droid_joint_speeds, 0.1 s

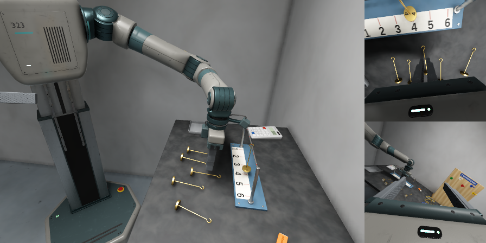R joints 22 14 5 133 -104 77 -43, 549 -87 390, 46 88 -7, 83 -40 40, 128. L joints 51 48 -55 84 69 -92 -101, 624 390 52, -5 -6 -100, 77 -63 0, 10. Torso joints 829. Camera 1058 -3 541, -74 47 -47, 54 84 0

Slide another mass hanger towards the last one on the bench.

[0.00, 0.00, 0.00, 0.00, 0.00, 0.00, 0.00, 0.00, -0.15, -0.06, -0.05, -0.12, -0.10, 0.20, -0.06, 0.92, -0.001]
